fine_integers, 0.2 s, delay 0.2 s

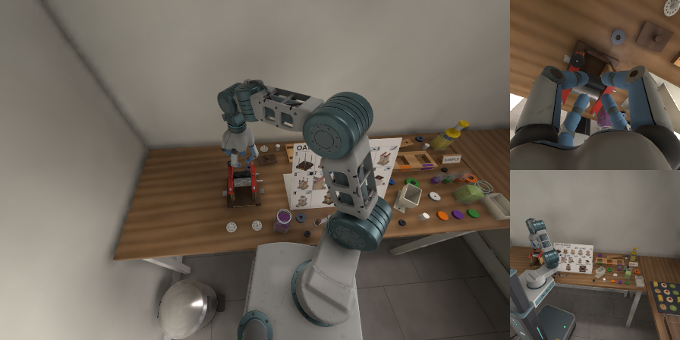R 444 311 203, 0 0 -100, -8 -100 0, 36, tips 0 -28 157, 27 0 157, 0 28 157, -28 0 157. Base. Head 10 55. Camera 11 176 767, 56 10 -82, 17 -98 0
44417,31082,20328,-31357,1278,-62,3615,0,-2764,15742,2740,0,15714,0,2751,15717,-2784,0,15742,0,0,0,1753,9608

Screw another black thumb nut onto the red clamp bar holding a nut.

43356,20863,22256,-31257,-3374,-1,3590,0,-2751,15685,2774,0,15724,0,2692,15647,-2795,0,15737,0,1,0,1756,9608
